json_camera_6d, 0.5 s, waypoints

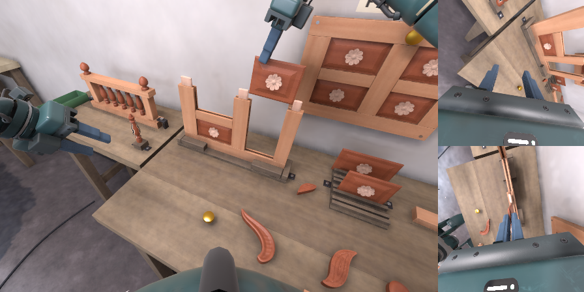R 108 -209 445, -27 63 73, 44 -59 68, 5. L -288 -4 447, 44 29 85, 84 -48 -27, 51. Base. Head 0 42. Camera 501, 0 -74 -67
{"right": {"position": [0.108, -0.209, 0.445], "rotation": [-0.858, -0.500, 0.119, 0.439, -0.592, 0.676], "gripper": 0.005}, "left": {"position": [-0.288, -0.004, 0.447], "rotation": [-0.327, -0.828, 0.455, 0.838, -0.477, -0.265], "gripper": 0.051}, "base": [0.000, 0.000, 0.000], "head": [0.000, 0.733]}

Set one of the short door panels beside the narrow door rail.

{"right": {"position": [0.103, -0.202, 0.453], "rotation": [-0.869, -0.470, 0.153, 0.439, -0.593, 0.675], "gripper": 0.000}, "left": {"position": [-0.288, -0.005, 0.447], "rotation": [-0.325, -0.830, 0.454, 0.842, -0.472, -0.261], "gripper": 0.051}, "base": [0.000, 0.000, 0.000], "head": [0.001, 0.731]}
